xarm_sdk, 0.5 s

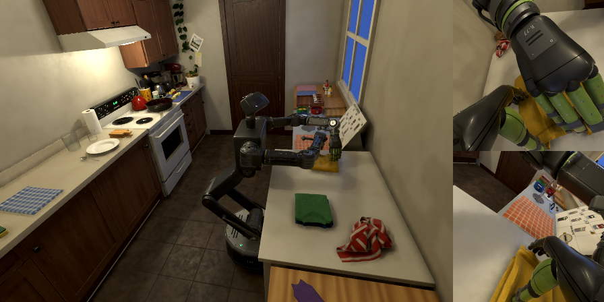R 436 194 857, -2 0 -100, 6 100 0, 94, tips 15 -8 124, 21 101 125, 4 101 125, -12 101 122, -28 101 104. L 546 195 853, -1 0 -100, -5 100 0, 96, tips 14 8 124, 21 -102 125, 4 -104 125, -13 -101 122, -28 -100 104. Base. Camera 299 -1379 1795, -27 83 -49, 96 25 -11
right.set_servo_cartesian([435.5, 193.7, 856.9, 179.9, -1.1, 176.6])
right.set_gripper_position(830)
right.move_thumb(15.0, -7.9, 124.2)
right.move_index(20.9, 101.0, 125.0)
right.move_middle(3.7, 100.6, 125.1)
right.move_ring(-12.5, 101.4, 121.9)
right.move_little(-28.4, 101.2, 104.0)
left.set_servo_cartesian([545.8, 194.9, 853.4, 180.0, -0.6, -177.0])
left.set_gripper_position(846)
left.move_thumb(14.5, 7.7, 124.2)
left.move_index(21.3, -101.5, 125.1)
left.move_middle(4.2, -104.2, 124.8)
left.move_ring(-12.8, -101.3, 121.7)
left.move_little(-27.6, -100.4, 104.4)
base.move(0.0, 0.0, 0.0)

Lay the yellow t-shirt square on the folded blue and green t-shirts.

right.set_servo_cartesian([435.1, 194.2, 894.4, 179.9, -1.2, 176.6])
right.set_gripper_position(829)
right.move_thumb(14.7, -7.7, 124.1)
right.move_index(20.8, 100.4, 125.1)
right.move_middle(3.8, 100.2, 125.0)
right.move_ring(-12.4, 100.9, 121.8)
right.move_little(-28.3, 100.3, 104.2)
left.set_servo_cartesian([546.1, 194.5, 890.9, 180.0, -0.6, -177.0])
left.set_gripper_position(836)
left.move_thumb(14.6, 7.6, 124.3)
left.move_index(21.4, -101.4, 125.1)
left.move_middle(4.2, -101.8, 125.3)
left.move_ring(-12.7, -101.4, 121.7)
left.move_little(-27.6, -100.9, 104.2)
